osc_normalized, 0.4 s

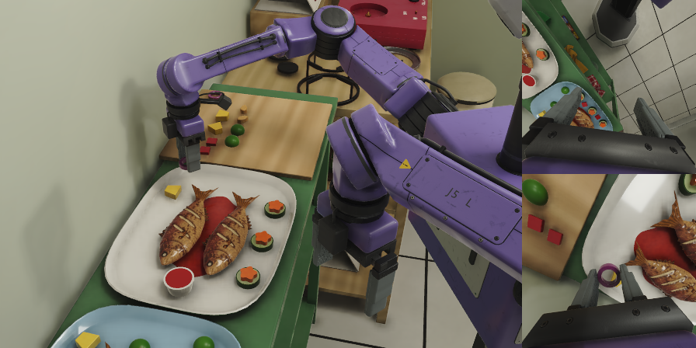R 529 -429 77, -1 0 -100, -28 96 0, 39. L 370 139 266, 0 0 -100, -37 93 0, 94. Base. Camera 589 638 844, -16 -78 -61, -98 21 0

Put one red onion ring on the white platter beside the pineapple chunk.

[0.323, 0.322, -0.135, -0.006, -0.003, 0.035, 0.18, 0.000, 0.000, 0.000, 0.000, 0.000, 0.000, -1.00, 0.000, 0.000, 0.000]
